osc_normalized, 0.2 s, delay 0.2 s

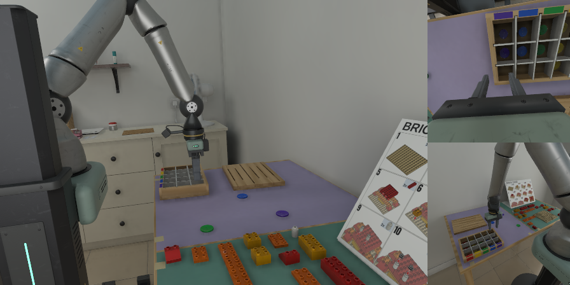R 185 -372 72, 0 0 -100, 100 -6 0, 45. Base. Camera -727 -252 369, 96 -19 -21, -21 -98 -6

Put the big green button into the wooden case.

[-0.278, 0.020, 0.006, 0.000, 0.000, 0.000, 0.19, 0.000, 0.000, 0.000]
